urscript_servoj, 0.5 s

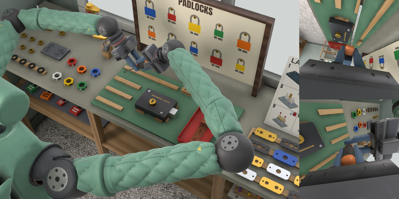R joints -55 121 62 119 141 -50 40, 654 -153 187, -2 73 -69, 0 69 73, 29. L joints 93 30 -78 113 -79 61 -7, 653 -134 171, 0 -64 -76, 100 0 0, 26. Torso joints 458. Camera -283 -877 1361, 52 39 -76, 54 -84 -6
servoj([-0.9551, 2.1129, 1.0902, 2.0742, 2.4599, -0.8673, 0.6984]) # right
rq_move(188) # right
servoj([1.6170, 0.5314, -1.3692, 1.9791, -1.3730, 1.0609, -0.1217]) # left
rq_move(194) # left
set_torso([0.458])

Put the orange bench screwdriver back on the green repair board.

servoj([-0.9576, 2.1140, 1.0906, 2.0726, 2.4614, -0.8667, 0.6960]) # right
rq_move(140) # right
servoj([1.6166, 0.5320, -1.3686, 1.9784, -1.3715, 1.0617, -0.1230]) # left
rq_move(255) # left
